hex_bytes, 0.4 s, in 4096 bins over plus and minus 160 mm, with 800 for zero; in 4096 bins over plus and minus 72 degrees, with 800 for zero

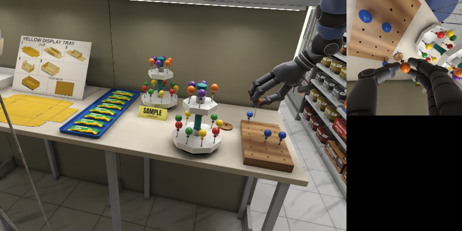R 329 319 759, -46 84 29, -88 -38 -30, 16, tips 0 -20 176, 15 18 177, -15 19 177. Base. Camera 464, 2 46 89, 100 -5 0

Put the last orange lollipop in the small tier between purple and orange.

868CBB72F7868826F9FE2800800800800800800800800800800800800
